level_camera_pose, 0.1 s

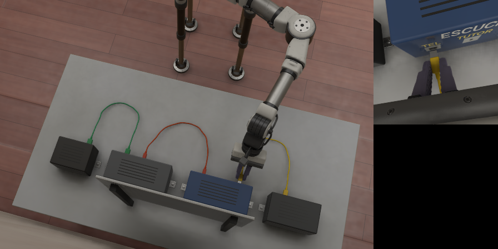R 184 1461 271, -18 81 -56, -96 -3 27, 14. Base. Camera 1509, -1 95 30, 100 1 0
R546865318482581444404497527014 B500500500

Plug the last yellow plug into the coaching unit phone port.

R545865317482581444404497527000
